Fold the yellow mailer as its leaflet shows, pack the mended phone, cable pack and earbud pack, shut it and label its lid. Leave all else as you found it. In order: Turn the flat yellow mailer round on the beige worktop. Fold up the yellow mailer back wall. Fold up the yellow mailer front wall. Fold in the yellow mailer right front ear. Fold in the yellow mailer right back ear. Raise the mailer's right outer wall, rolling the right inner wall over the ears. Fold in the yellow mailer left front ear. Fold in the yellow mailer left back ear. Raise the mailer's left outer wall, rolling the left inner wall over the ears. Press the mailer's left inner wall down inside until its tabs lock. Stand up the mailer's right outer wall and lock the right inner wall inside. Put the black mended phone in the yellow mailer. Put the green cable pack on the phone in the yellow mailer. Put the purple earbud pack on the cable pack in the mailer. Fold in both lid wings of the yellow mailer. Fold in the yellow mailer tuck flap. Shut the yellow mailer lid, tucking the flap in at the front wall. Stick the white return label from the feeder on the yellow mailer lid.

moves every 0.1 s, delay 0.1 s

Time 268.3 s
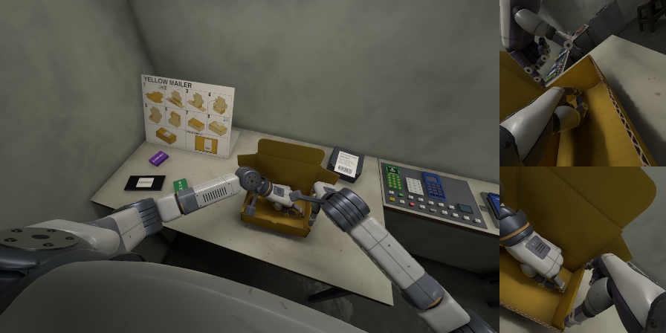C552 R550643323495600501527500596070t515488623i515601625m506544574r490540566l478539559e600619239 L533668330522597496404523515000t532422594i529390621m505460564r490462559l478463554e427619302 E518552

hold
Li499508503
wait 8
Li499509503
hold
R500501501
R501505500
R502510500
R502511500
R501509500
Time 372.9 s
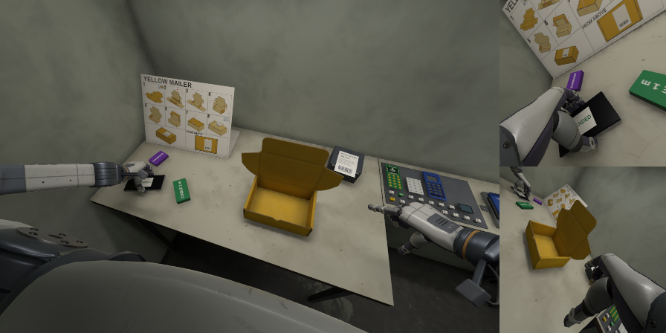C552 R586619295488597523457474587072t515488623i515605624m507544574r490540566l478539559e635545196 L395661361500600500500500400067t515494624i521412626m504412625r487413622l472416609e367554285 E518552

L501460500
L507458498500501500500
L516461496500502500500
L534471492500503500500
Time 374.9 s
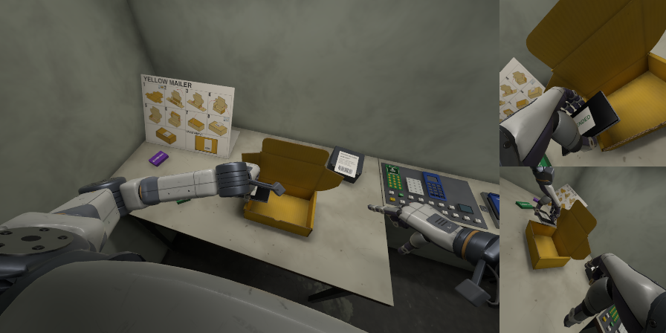C552 R586620295489597523457475587072t515488623i515605624m507544574r490540566l478539559e635546197 L507636334500600500472500404067t514494624i522412626m504412625r487414622l472416609e419608311 E518552

L566504484e567516506
L542502489500502499500t502481499i499510500m500506499r500502500e543509502
L517500495e516503501
hold
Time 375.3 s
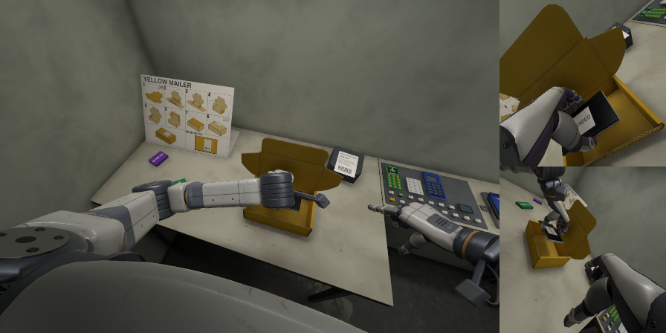C552 R586620295488597523457474587072t515488623i515605624m507544574r490540566l478539559e634545197 L525637329500600500469500405067t515494624i521412626m504412625r487415622l472416609e437613313 E518552

hold
hold
hold
L505517502
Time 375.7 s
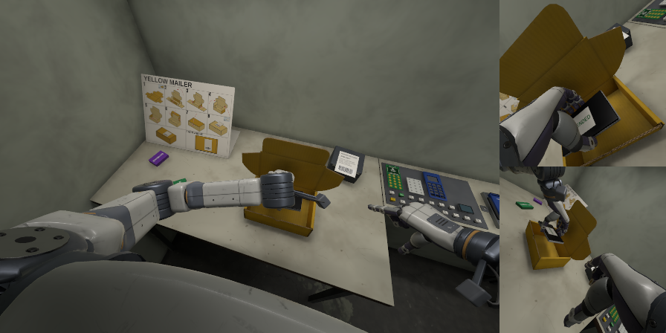C552 R586619295488597523457474587072t515488623i515605624m507544574r490540566l478539559e635545197 L525637329500600500469500405067t515494624i521412626m504412625r487415622l472416609e438612313 E518552

L508534504
L507542503
L503538502
L501534500e497505492
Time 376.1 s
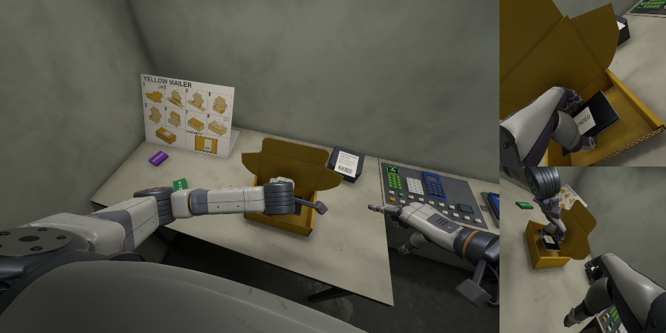C552 R586619295488597523457474587072t515488623i515605624m507544574r490540566l478539559e635545197 L528652330500600500469500405067t515494624i521412626m504412625r487415622l472416609e437616308 E518552

L500530500e497504494
R500500500 L500523500e498503495
L499516500
L499508500
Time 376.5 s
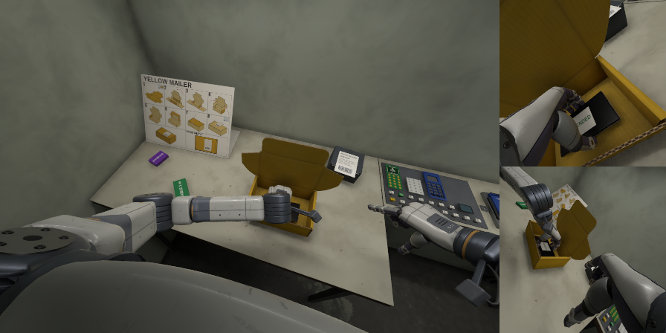C552 R586620295488597523457474587072t515488623i515605624m507544574r490540566l478539559e635546197 L528662330500600500469500405067t516494625i521412626m504412625r487415621l472416609e436618306 E518552

L499504499
hold
L499502500t499481499
hold
L499502500t499491500i500505500m500502500r500502500
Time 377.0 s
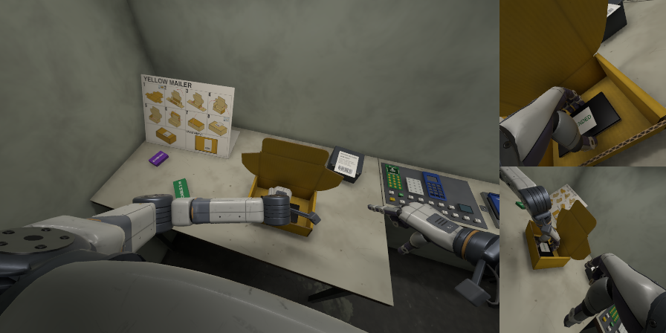C552 R586620296488597523457474587072t515488623i515605624m507544574r490540566l478539559e635546197 L528663330500600501469501405067t516494625i521412626m504412625r487413621l472416609e436618306 E518552

Lt501500500i500499500m500500501r500501500
Lt500502500i500498500m500498500r500498500l500498500
Lt500504500i500496500m500496500r500496500
Lt500507500i500492500m500492500r500491500l500488497
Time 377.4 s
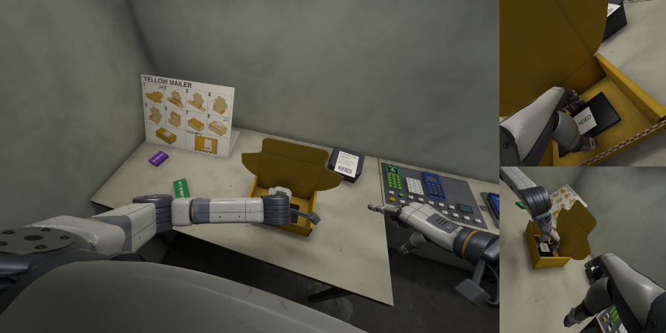C552 R586620296488597523457474587072t515488623i515605624m507544574r490540566l478539559e635546197 L528663330500600501469501405072t516497624i521410626m504411625r487411621l472414609e436618306 E518552

Lt499506500i500494500m500491500r500492500
Li500497500m500491500
Lm500493500
Lt500499500m500495501
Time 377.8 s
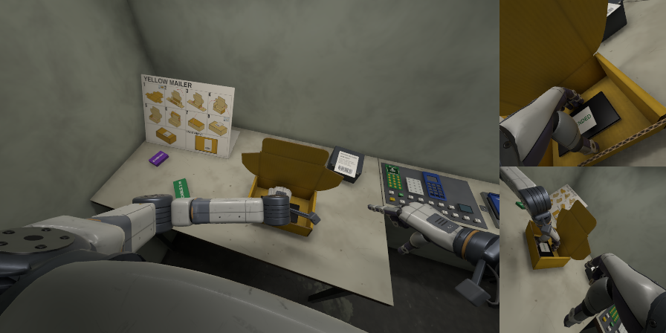C552 R586620296488597523457474587072t515488623i515605624m507544574r490540566l478539559e635546197 L528663330500600500469500405084t515503624i521404626m504404625r487403621l472404606e436618306 E518552

Lt500499500
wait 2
L500490501t500495500i500504500m500503500r501505500l500501501
L500478501m500504500
L499467500i500504500m500504500r500505500l500502501
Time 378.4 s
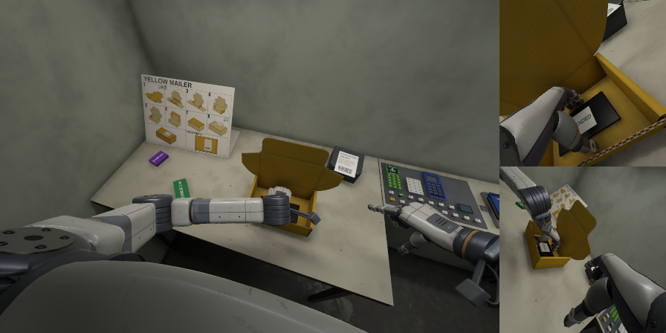C552 R586620296488597523457474587072t515488623i515605624m507544574r490540566l478539559e635546197 L528662330500600500469500405083t515501625i521405626m504402626r487404621l472403606e436618306 E518552

L495462498m500505500r500502500l500503501e501491511
L491460498t500497500m500501500e497489513
L486462500500502501500t500492500i500503500m500502500
L475470503500506501500t500498500i500501500
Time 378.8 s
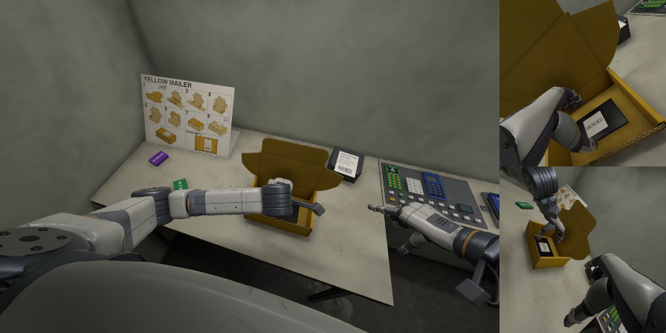C552 R586620296488597523457474587072t515488623i515605624m507544574r490540566l478539559e635546197 L525645330500600500469500405073t515496625i521409626m504408625r488409621l472408608e435613311 E518552

L461480506500510500500t500502500m500502500
L447491510499514500500i500499500
L438499512499517500500e419464490
L433503513500518500500e415453484
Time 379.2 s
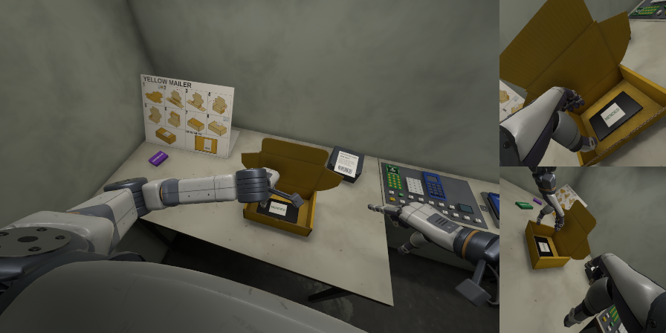C552 R586620295488597523457474587072t515488623i515605624m507544574r490540566l478539559e635545197 L508638333500600500454500411072t515496625i521410626m504409625r488409621l472408608e410604311 E518552

L433503514500518500500t500501500
L433503514499518500500
L433503514499519500500
L433503514500518499500
